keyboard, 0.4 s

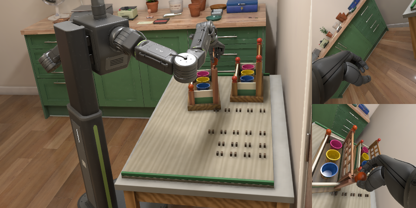R 220 632 1779, -1 100 1, 61 0 79, 21, tips 12 23 104, 19 56 105, 6 56 105, -9 36 47, -18 35 43. L -404 771 2312, -2 100 2, -53 0 -85, 16, tips 12 -25 105, 20 -53 106, 5 -54 105, -8 -34 56, -18 -33 50. Base. Camera 910, -4 43 90, 99 10 0

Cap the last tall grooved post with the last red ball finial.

R> a1 f2 w3 x15 L> x1
